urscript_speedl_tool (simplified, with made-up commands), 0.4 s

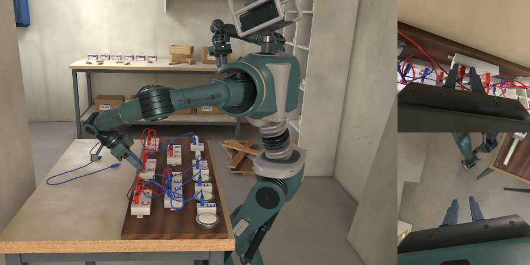R 126 274 1818, 17 96 -22, -80 0 -60, 26. L -191 516 1177, 64 75 14, -21 0 98, 26. Base. Camera 1432, 1 31 95, 100 -3 0

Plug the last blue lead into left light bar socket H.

right: speedl(in_tool([0.000, 0.000, 0.000, 0.00, 0.00, 0.00]), a=5)
right: rq_move(194)
left: speedl(in_tool([0.026, 0.007, -0.077, 0.05, 0.05, 0.07]), a=5)
left: rq_move(194)
set_base([0.000, 0.000, 0.000])
